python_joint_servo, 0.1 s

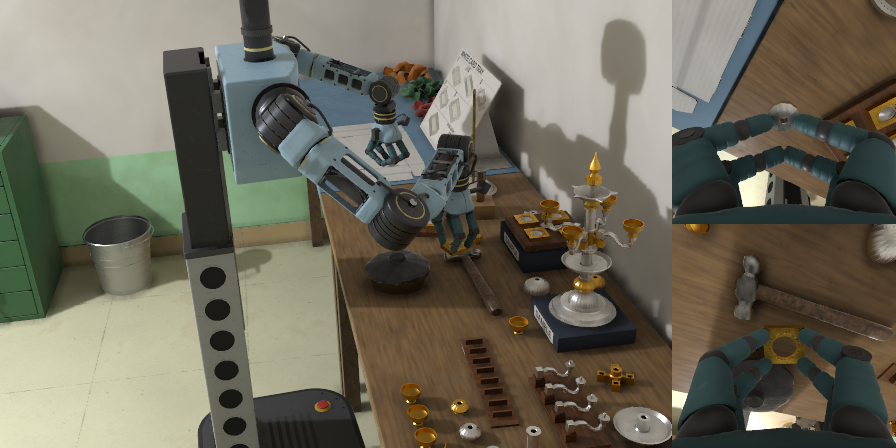R joints 44 34 -59 102 54 -98 130, 440 -130 95, 0 0 -100, 27 -96 0, 29, tips 19 -22 130, 19 23 130, -19 23 130, -19 -22 130. L joints 50 75 -70 112 73 -76 159, 401 340 95, 0 0 -100, 52 -85 0, 17, tips 19 16 109, 19 -17 109, -19 -6 108, -19 6 108. Torso joints 726. Base. Camera -84 -1686 967, 14 88 -45, 98 -19 -6
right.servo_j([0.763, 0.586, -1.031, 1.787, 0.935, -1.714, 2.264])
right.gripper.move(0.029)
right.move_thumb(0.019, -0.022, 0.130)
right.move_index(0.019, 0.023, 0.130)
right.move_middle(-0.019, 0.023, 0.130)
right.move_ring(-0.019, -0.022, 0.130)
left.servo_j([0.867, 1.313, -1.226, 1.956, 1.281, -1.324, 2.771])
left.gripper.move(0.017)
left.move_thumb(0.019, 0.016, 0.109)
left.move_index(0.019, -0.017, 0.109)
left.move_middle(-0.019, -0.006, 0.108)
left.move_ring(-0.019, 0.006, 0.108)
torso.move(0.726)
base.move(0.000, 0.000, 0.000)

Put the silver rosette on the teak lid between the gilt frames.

right.servo_j([0.760, 0.590, -1.026, 1.790, 0.941, -1.710, 2.261])
right.gripper.move(0.014)
right.move_thumb(0.019, 0.004, 0.117)
right.move_index(0.019, -0.018, 0.107)
right.move_middle(-0.019, -0.018, 0.107)
right.move_ring(-0.019, 0.018, 0.107)
left.servo_j([0.867, 1.312, -1.226, 1.957, 1.280, -1.326, 2.772])
left.gripper.move(0.003)
left.move_thumb(0.019, 0.012, 0.107)
left.move_index(0.019, -0.010, 0.105)
left.move_middle(-0.019, -0.001, 0.105)
left.move_ring(-0.019, 0.001, 0.105)
base.move(0.000, 0.000, 0.093)
